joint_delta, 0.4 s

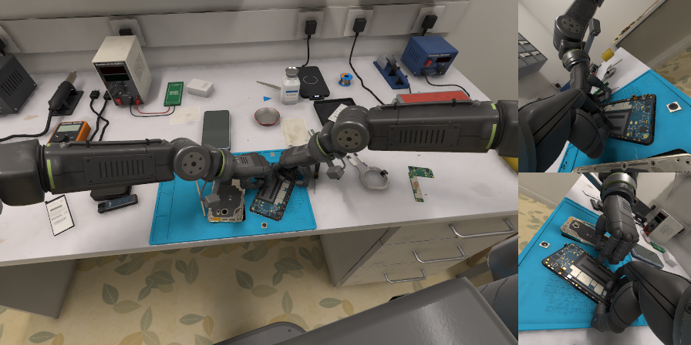R joints 91 67 -113 118 89 -35 -3, 435 -194 3, -11 5 -99, 63 78 -3, 13, tips 14 21 90, 14 57 91, 5 36 62, -8 34 55, -18 33 50. L joints 87 18 -112 96 112 -15 -29, 435 -129 14, -2 -30 -95, -6 95 -30, 0, tips 17 -37 67, 14 -41 105, 5 -36 62, -8 -34 55, -18 -32 50. Torso joints 591. Base. Head -17 52. Camera 122 -22 494, 59 -18 -79, -29 -96 0

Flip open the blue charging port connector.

R500507500503504498493501t500500500i499500501m500500500r500500501l500500500 L492495497491499498496500t500500500i500499501m500500500r500500500l499500501 T499 B500500500 E499500
